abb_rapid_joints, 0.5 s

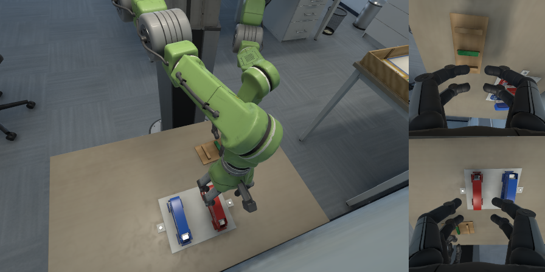R joints -23 31 45 22 139 122 -122, 600 23 158, -1 0 -100, 22 -97 -1, 55, tips 19 -35 147, 18 35 146, -18 35 146, -18 -35 147. L joints -12 -28 50 88 146 128 -9, 409 77 89, 8 -21 -97, 93 36 0, 23, tips 18 19 130, 18 -19 131, -18 -19 131, -18 20 131. Torso joints 751. Base. Camera 782 -106 669, -56 17 -81, 15 98 11
T_ROB_R: MoveAbsJ [-22.9,30.6,44.9,22.3,138.5,121.6,-121.7], vmax, fine, tool0;
T_ROB_R: g_MoveTo 54.5;
T_ROB_R: Set_thumb [18.6,-35.2,146.6];
T_ROB_R: Set_index [18.4,35.3,146.4];
T_ROB_R: Set_middle [-18.4,35.4,146.2];
T_ROB_R: Set_ring [-18.4,-35.4,146.6];
T_ROB_L: MoveAbsJ [-12.4,-28.4,49.8,88.2,145.6,127.8,-8.9], vmax, fine, tool0;
T_ROB_L: g_MoveTo 22.9;
T_ROB_L: Set_thumb [18.4,19.4,130.3];
T_ROB_L: Set_index [18.4,-19.4,130.6];
T_ROB_L: Set_middle [-18.4,-19.4,130.7];
T_ROB_L: Set_ring [-18.4,19.7,130.5];
Set_torso [751.1];
Set_base [0.0,0.0,0.0];

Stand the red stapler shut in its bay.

Stop;
